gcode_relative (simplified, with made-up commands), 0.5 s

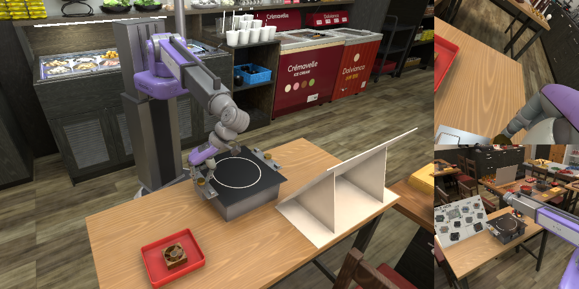R 646 -333 114, 2 0 -100, -60 -80 -1, 4, tips 15 30 121, 15 67 123, 7 32 71, -8 28 64, -17 31 57. Base. Camera 1140 -759 668, -59 60 -54, 71 70 0

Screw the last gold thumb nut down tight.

G91 G1 X0.8 Y0.7 Z0.2 A0.1 B0.1 C-30.3 S0.0
